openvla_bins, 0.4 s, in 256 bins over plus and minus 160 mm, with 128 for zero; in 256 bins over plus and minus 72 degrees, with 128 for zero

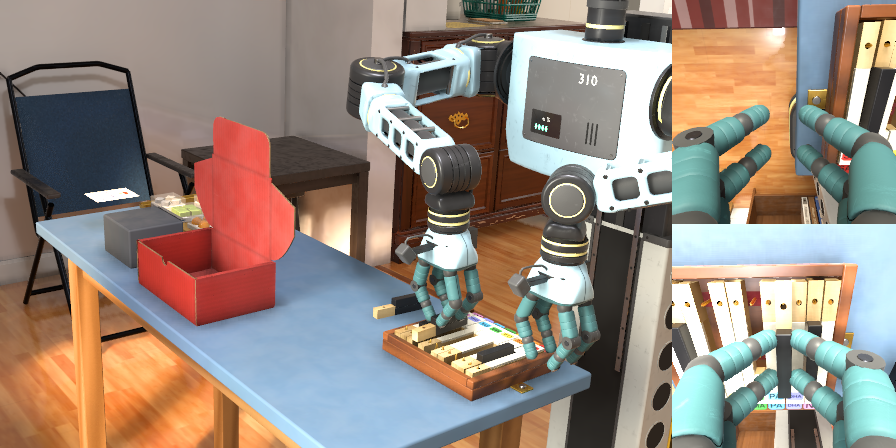R 162 131 1334, 1 94 34, -58 -27 77, 7, tips 19 -12 130, 19 12 130, -19 12 130, -19 -12 130. L 291 172 1210, -3 95 31, -57 -27 78, 22, tips 19 19 131, 19 -19 131, -19 -19 131, -19 19 131. Base. Camera 595, 3 -95 -31

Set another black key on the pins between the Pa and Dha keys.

129 133 130 125 126 132 30 128 118 131 128 144 134 128 142 133 128 114 133 128 128 128 128 128 128 49 128 128 128 128 128 128 128 128 128 128 128 128 128 128 128
